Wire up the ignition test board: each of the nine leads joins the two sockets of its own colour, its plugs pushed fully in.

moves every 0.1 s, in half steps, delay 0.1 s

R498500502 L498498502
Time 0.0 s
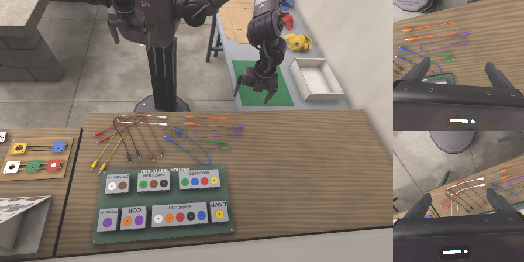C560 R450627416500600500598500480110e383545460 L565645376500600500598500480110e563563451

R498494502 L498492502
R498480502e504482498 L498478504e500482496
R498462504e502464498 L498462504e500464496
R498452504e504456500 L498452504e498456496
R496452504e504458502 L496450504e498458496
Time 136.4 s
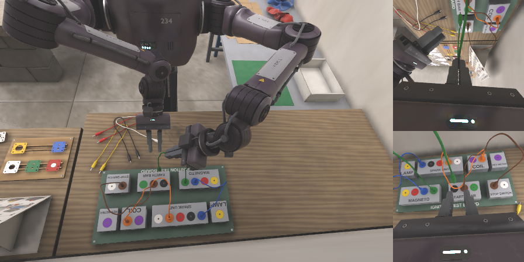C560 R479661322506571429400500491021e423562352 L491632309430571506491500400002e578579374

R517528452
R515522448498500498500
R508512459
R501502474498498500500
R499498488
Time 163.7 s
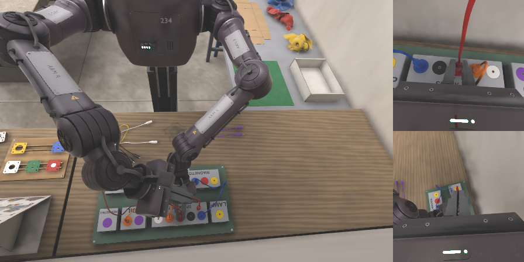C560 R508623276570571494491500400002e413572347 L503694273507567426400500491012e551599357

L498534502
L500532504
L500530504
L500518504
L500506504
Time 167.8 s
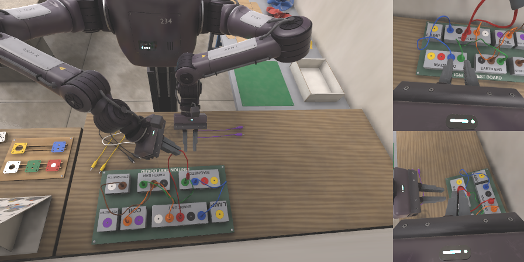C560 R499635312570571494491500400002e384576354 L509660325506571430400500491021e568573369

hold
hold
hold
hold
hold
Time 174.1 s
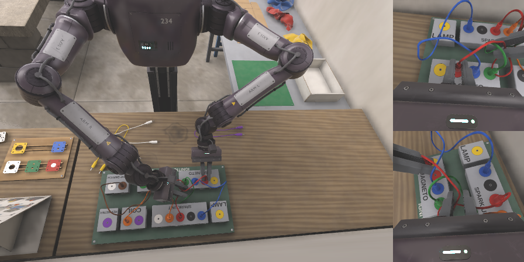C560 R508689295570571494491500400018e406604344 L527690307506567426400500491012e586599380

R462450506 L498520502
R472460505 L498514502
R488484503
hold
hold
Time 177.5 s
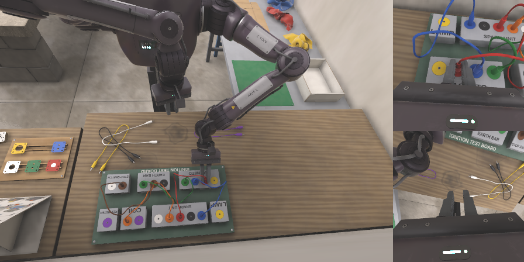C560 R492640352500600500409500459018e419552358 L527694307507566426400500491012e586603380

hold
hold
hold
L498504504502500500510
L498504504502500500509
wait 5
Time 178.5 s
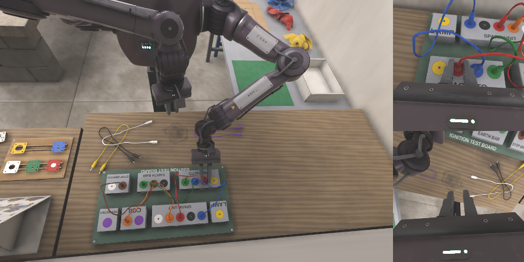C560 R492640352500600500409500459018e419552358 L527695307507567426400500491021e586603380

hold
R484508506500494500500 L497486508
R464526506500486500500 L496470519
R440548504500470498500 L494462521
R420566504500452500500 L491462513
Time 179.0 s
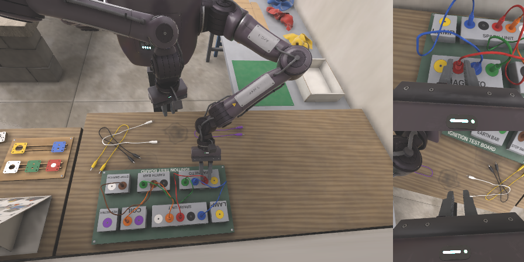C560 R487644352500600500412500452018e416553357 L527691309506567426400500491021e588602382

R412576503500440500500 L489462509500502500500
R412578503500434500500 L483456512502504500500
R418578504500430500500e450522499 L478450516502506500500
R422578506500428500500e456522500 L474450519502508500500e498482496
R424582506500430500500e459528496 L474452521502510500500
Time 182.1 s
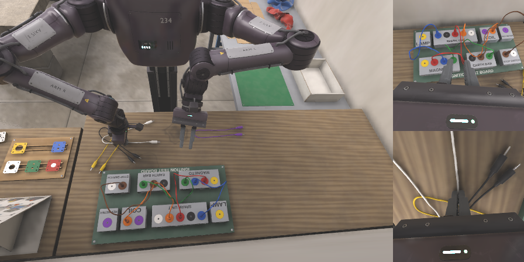C560 R438710353500600500507500400002e376599355 L505654325492570430401500512021e582587377

R504488502
R510464503
R519432504500500498500
R522404504500500496500
R524386504499502492500
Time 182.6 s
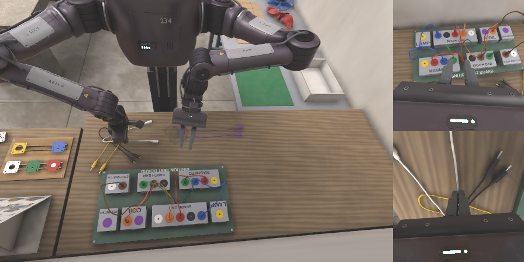C560 R440702353501600500507500400002e375596356 L505654324492571430401500512021e582587377

R527382505499504490500
R527384505499504486500e475446531
R526384503500502482500
R528382503500504480500
R529382505500504480500
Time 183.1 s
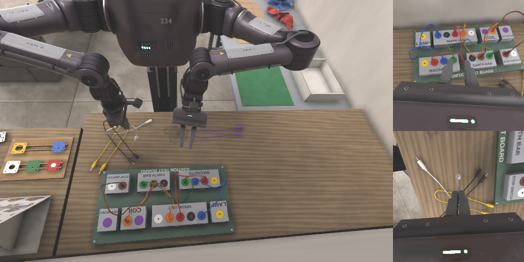C560 R447670354513599498505498400002e368582364 L505654325492570430401500512021e582587377

R529384505500504480500
R529384505500504480500e477474536
R528384503500504480500e481474534
R528382503500504478500e485480532
R526382503500504478500e487484527
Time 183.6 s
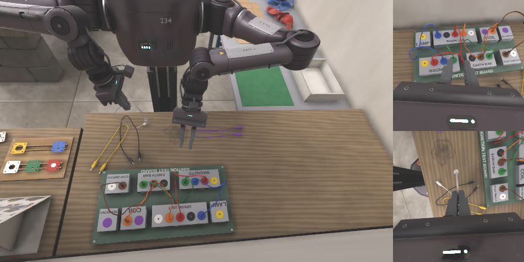C560 R454638354531595497500497400002e361574375 L505654325492570430401500512021e582587377

R520384504500502480500e490486523
R512384499500502480500e490488523
R505384487502504480500e492490519
R500386476502504480500e497488512
R499384466500504480500e503484506
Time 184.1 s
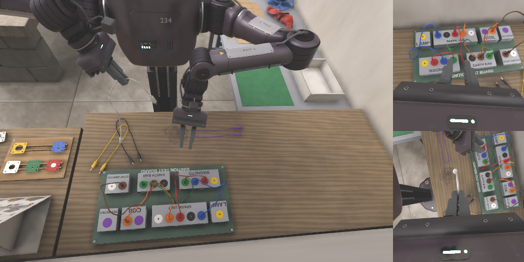C560 R459606353549587496496497400002e357571382 L505654325492570430401500512021e582587377

R500398456500504480500
R499422446500502480500
R497452432500502480500
R496480420500502484500
R496496416499502488500 L486500501
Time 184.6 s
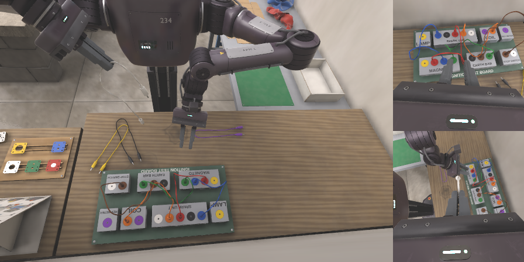C560 R458582339565576495493499400002e359568382 L505654325492570429401500512021e582587377

R497500414499502490500 L460504498e456490462
R496500420499502494500 L427508497e411462438
R495500430 L399510496e371432432
R494500442 L387510495e350430445
R495498454 L385510495e352448463
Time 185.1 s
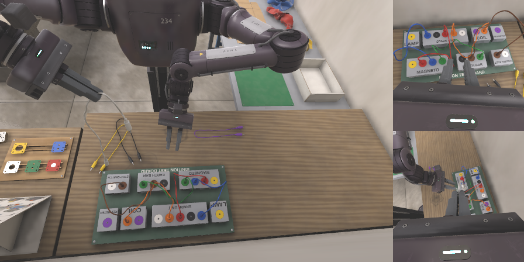C560 R457582316570571495492500400002e365566374 L490656323491570430401499512021e564578365

R499498466 L385512495e367482473
R502498476 L387512497500502500500e376498484
R505498485 L399510498e387494499
L421506498e416500504
L450504501
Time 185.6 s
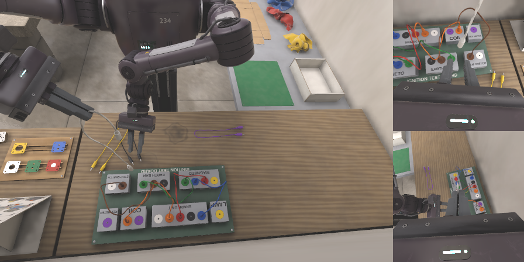C560 R456582306570571495492500400002e370563371 L459659320492571430401500512021e526571359

R502498504 L480500502
hold
hold
hold
hold
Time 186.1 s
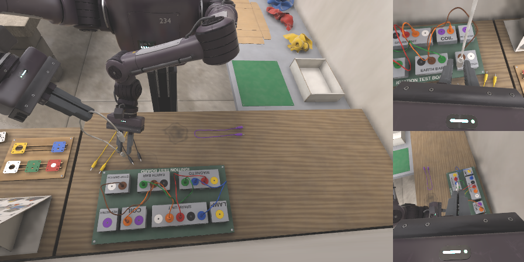C560 R456582306570571494492500400002e370563371 L452660320492571430401500512021e520572359

hold
R505498506
hold
hold
hold
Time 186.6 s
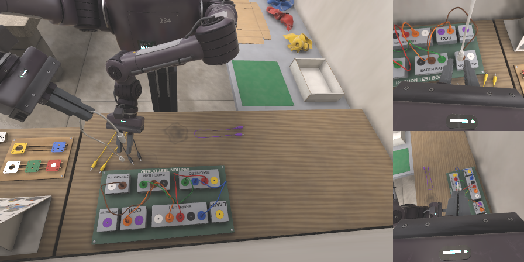C560 R456582306570571494492500400002e370563371 L452660320491571430401500512021e520572359

hold
hold
hold
hold
hold
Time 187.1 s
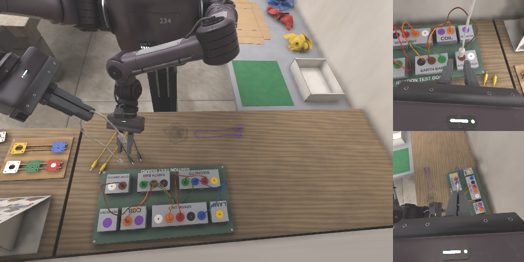C560 R456582306570571494492500400002e370563371 L452660320491571430401500512021e520572359

hold
hold
hold
hold
hold
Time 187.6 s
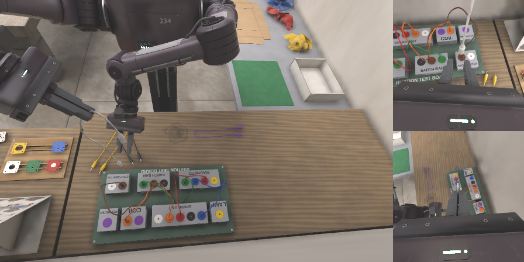C560 R456582306570571494492500400002e370563371 L452660320491571430401500512021e520572359

hold
hold
hold
hold
hold
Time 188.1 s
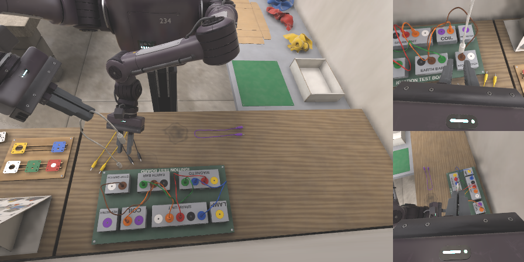C560 R456582306570571494492500400002e370563371 L452660320491571430401500512021e520572359

hold
hold
hold
hold
hold
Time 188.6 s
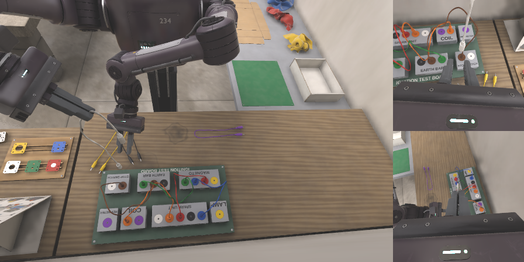C560 R456582306570571494492500400002e370563371 L452660320491571430401500512021e520572359

hold
hold
hold
L497502486498500500515
L491506469
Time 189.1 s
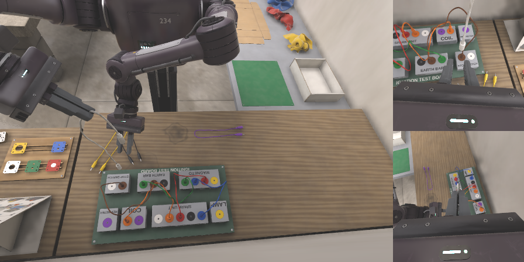C560 R456582306570571494492500400002e370563371 L452660320491570429401500512021e520572359

L490508461498500500500
L492506459496500500500
L494502464
L495498474498500502500
L499498488
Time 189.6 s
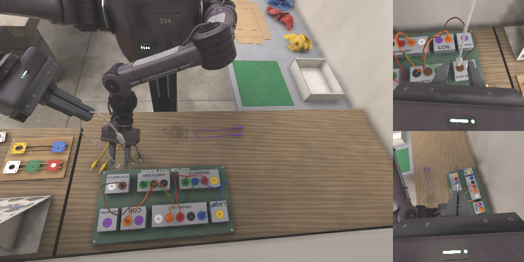C560 R456582306570571494492500400002e370563371 L449662309492569428401500512036e519575358

L502498500498500500500
hold
hold
L500498498500500500464
L500500496
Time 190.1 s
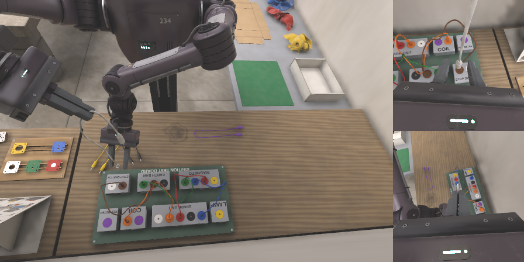C560 R456581306570571494492500400002e370563371 L449662308491568427401500512036e519575358

hold
hold
hold
hold
hold
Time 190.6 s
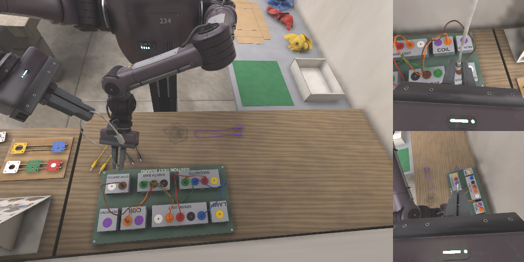C560 R456582306570571494492500400002e370563371 L449662307491568427401500512012e519575358

L502498502
hold
L504498502
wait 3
R481516490 L481510490
R460536478 L459528476
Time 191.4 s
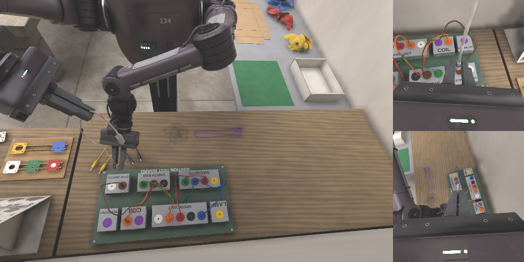C560 R456582306570571494492500400002e370563371 L449662306491568427401500512012e519575358

R449558471 L449548471502500502500e463566492
R451574471 L451564473e475592488
R466576479 L466570479e483596492
R481568490 L479566488500500500500e486586499
R494546499 L492546497e494562501
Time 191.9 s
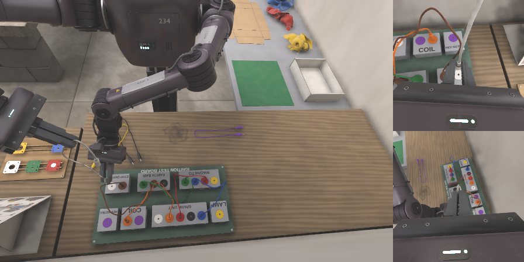C560 R443600298571571495492500400002e366570371 L437678299492569429401500512012e510593357

R500524504 L500526502e500536500
R503508506 L502510504
R502502504500502500500
hold
hold
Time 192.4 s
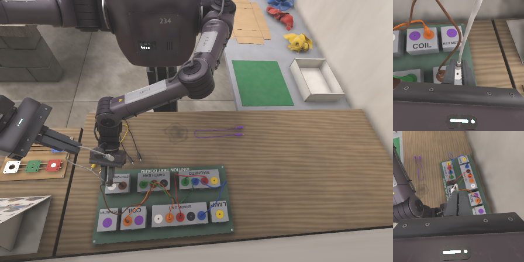C560 R443605298570571494491500400002e364574372 L436684298492569428401500512012e510602357

hold
hold
R504498504
R506498503
R504498504
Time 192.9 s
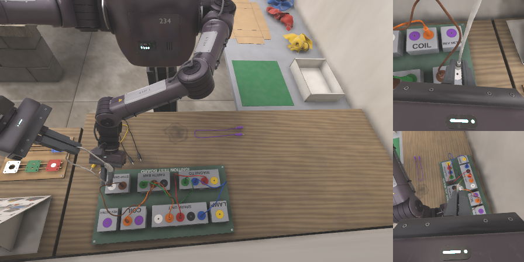C560 R443605298570571494491500400002e364574372 L436684298492569429401500512012e510602357

hold
hold
hold
hold
hold
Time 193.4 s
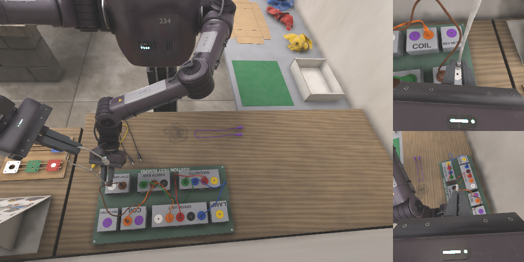C560 R443605298570571494491500400002e364574371 L436684298492569429401500512012e510602357

hold
hold
hold
hold
R503506506 L503512512e504516498
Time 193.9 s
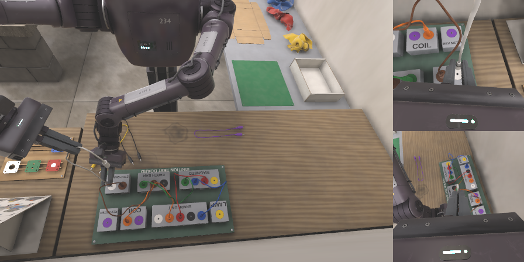C560 R443605298570571494491500400002e364574371 L436684298492569429401500512012e510602357

R503514506 L502526518e506536501
R503524506 L501526514e506536501
R503532508 L503520506e504526502
R501536510 L502518500e502522502
R501532508 L500518500e500520502
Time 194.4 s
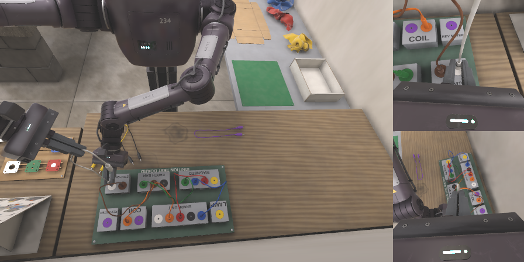C560 R443612299570571494491500400002e362576372 L436690300492569429401500512012e512609357

R503526508 L500518502e502520502
R503518506 L502518504e500520504
R503510506 L502514504
hold
hold
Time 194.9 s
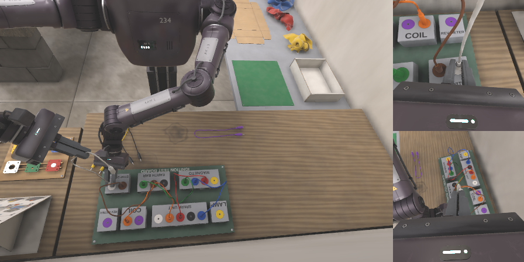C560 R443617300570571494491500400002e360579373 L436693300491569428401500511012e512613358

hold
hold
hold
R502498500
hold
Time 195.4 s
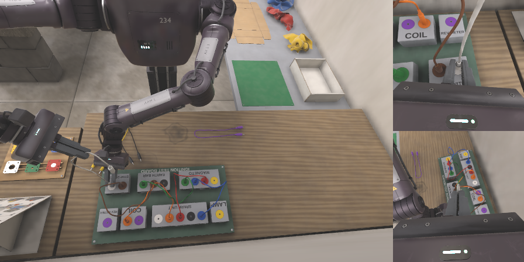C560 R443617300570571494491500400002e360579373 L436693300492569428401500512012e512613358

hold
hold
L502512504
L502518504
R500500502 L502524504
L502524504e500520504
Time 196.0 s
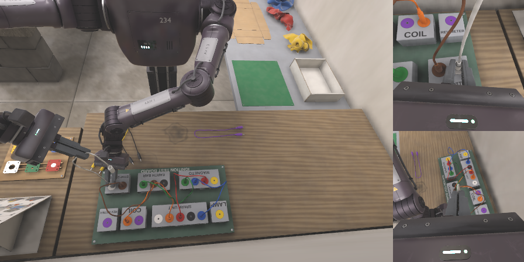C560 R443617300570571494491500400002e360579373 L436695300492568428401500511012e512614358

L502524504504502500500
L502522504
L502510504e504510502
L502498504e508510501
L502496504e504502500
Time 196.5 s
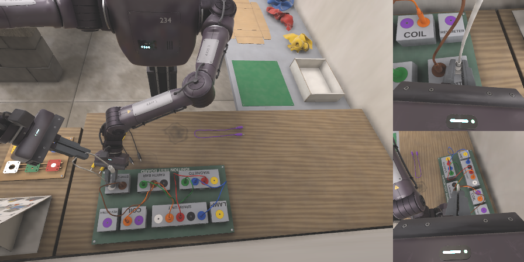C560 R443618299570571494491500400002e360579373 L436695300491569428401500512012e513616358

hold
hold
hold
hold
L503496506500500500510
L503496506500500500509
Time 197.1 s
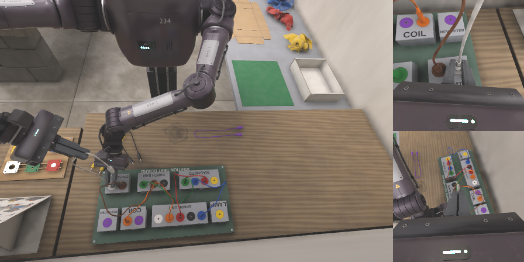C560 R443617299570571494491500400002e360579373 L436695300491570429401500512012e514616358

hold
hold
R504498504 L502494504
R508502499 L503480512
R514506495 L508462519
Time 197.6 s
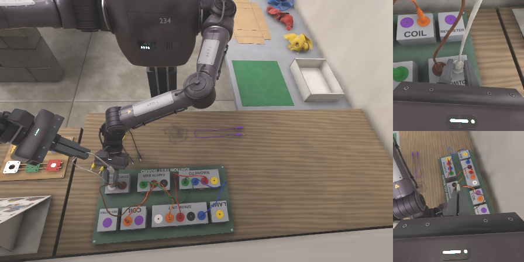C560 R443617300570571494491500400002e360579373 L436694300491570429401500512021e514616358

R521508494 L523452512
R527510491 L542448500
R535514488 L573444491
R541518484 L601442482
R548520481e527498471 L614444479
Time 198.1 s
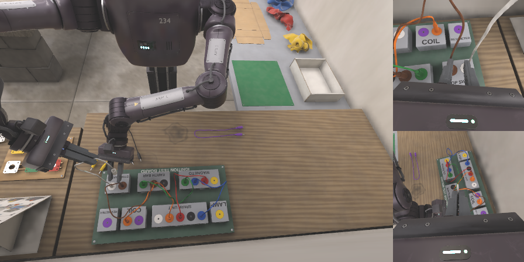C560 R449620297570571494491500400002e363579369 L445681302491570429401500512021e525611355

R552524479 L617448480502500500500
R556528476 L617452482
R562532474 L617456480
R563532472 L617456480
R563530472 L613458481
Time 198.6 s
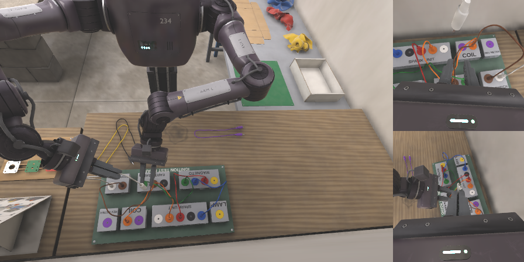C560 R463628290570571494491500400002e373580360 L476668296491570429401500512021e556601359

R560528476 L595468485
R554526479 L571476489
R546522481 L538486496
R537518484
R529516487
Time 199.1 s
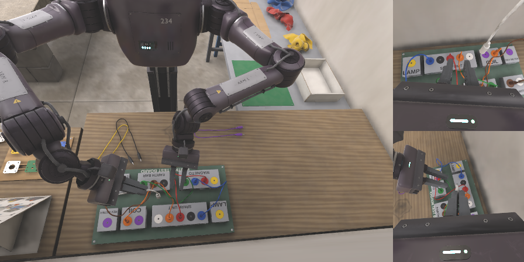C560 R479636282570571494491500400002e386583351 L499660292491570429401499512021e574596369

R525512489
R520510494
R514506497
hold
R502498502
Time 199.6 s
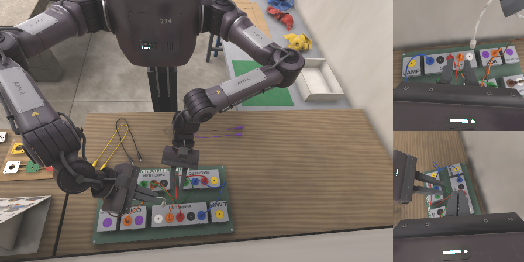C560 R486640279570571494491500400002e392585348 L499660291491570429401500512021e574596369

hold
hold
hold
hold
R498498504
